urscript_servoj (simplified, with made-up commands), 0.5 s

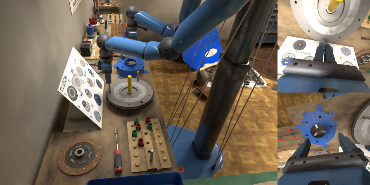R joints 22 -1 114 0 -113 -22, 394 -342 200, 0 0 -100, 0 100 0, 94. L joints -29 31 61 0 -92 30, 550 -42 152, 0 1 -100, -3 100 1, 11. Torso joints 832. Base. Camera 478 808 742, -9 -78 -63, -99 10 1
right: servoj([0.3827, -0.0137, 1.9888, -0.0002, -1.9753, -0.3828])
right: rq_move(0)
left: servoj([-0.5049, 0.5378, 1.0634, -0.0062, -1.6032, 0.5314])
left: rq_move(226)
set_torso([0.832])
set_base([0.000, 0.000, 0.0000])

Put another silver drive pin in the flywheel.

left: servoj([-0.5045, 0.5324, 1.0579, -0.0068, -1.5842, 0.5311])
left: rq_move(255)
set_base([0.000, 0.000, -0.0001])
